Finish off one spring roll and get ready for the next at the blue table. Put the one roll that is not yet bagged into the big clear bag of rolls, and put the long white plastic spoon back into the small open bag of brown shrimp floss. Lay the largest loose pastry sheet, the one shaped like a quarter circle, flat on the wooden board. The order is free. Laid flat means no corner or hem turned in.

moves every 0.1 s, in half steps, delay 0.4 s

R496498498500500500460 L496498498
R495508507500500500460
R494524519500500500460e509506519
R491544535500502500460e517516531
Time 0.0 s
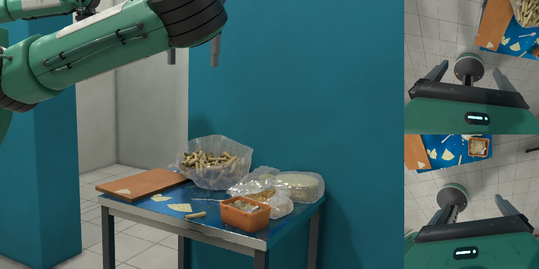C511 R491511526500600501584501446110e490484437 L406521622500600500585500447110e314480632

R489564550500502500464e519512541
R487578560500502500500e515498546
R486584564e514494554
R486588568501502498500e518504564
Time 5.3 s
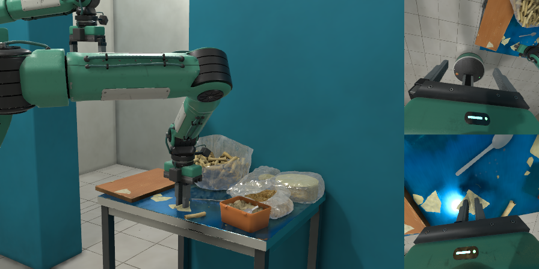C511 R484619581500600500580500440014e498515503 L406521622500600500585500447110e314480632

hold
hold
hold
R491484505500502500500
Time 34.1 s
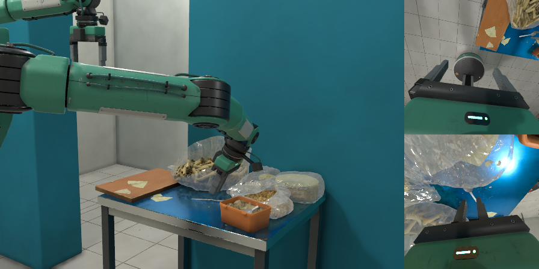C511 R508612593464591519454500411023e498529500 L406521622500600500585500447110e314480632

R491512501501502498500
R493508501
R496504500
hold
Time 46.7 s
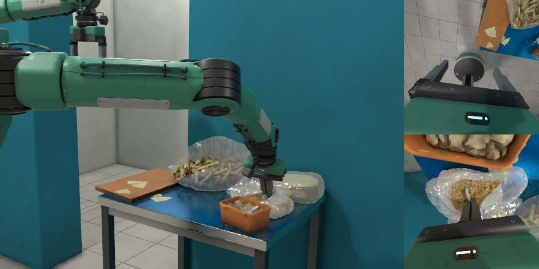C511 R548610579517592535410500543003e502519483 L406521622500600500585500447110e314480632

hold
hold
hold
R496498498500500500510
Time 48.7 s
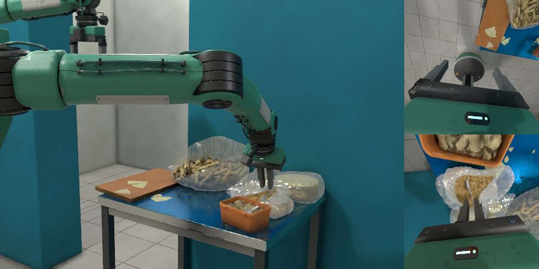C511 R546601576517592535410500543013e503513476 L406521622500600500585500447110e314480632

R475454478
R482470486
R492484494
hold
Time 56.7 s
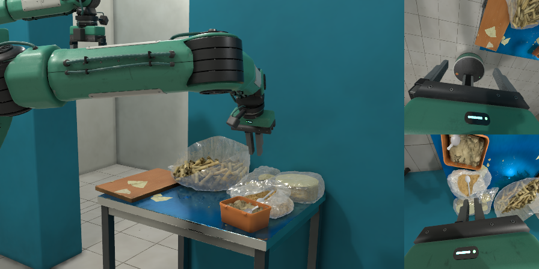C511 R536573565516592535410500543013e501506458 L406521622500600500585500447110e314480632

hold
hold
hold
hold
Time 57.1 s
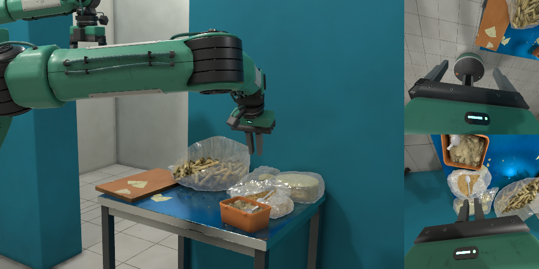C511 R536573565516592535410500543013e501506458 L406521622500600500585500447110e314480632

hold
hold
hold
hold
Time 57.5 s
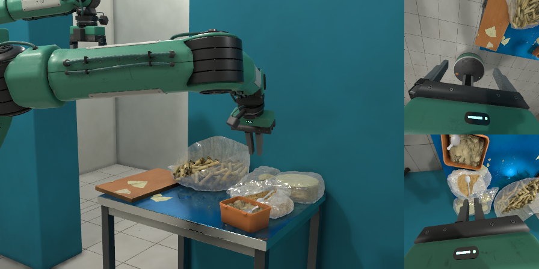C511 R536573565516592535410500543013e501506458 L406521622500600500585500447110e314480632

done
